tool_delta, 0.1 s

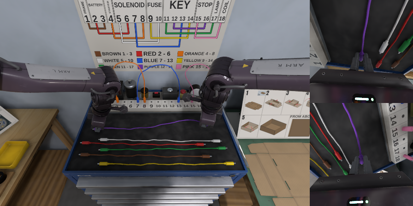R 206 517 384, 10 98 17, 29 -19 94, 11. L -252 562 390, -34 94 0, 7 3 -100, 11. Base. Head 0 46. Camera 584, 0 72 69, 100 0 0

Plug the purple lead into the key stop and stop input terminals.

R500501494500500500489 L492500483504511490489
